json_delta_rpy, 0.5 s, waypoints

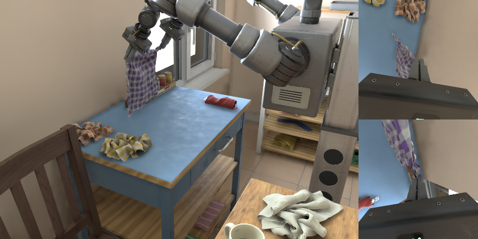R 709 -96 1065, 56 1 -83, 83 0 56, 2. L 708 175 1065, 56 0 -83, 83 1 56, 2. Base. Camera -118 1179 1385, 45 -78 -43, -87 -50 -1

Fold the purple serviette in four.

{"right": {"position": {"x": -14.0, "y": 0.5, "z": -36.1}, "rotation": {"roll": -0.1, "pitch": -1.1, "yaw": 0.0}, "grip": 0.00}, "left": {"position": {"x": -13.1, "y": -0.7, "z": -37.0}, "rotation": {"roll": 0.1, "pitch": -0.7, "yaw": 0.0}, "grip": 0.00}, "base": {"forward": 0.1, "left": 0.0, "turn_left": 0.0}}
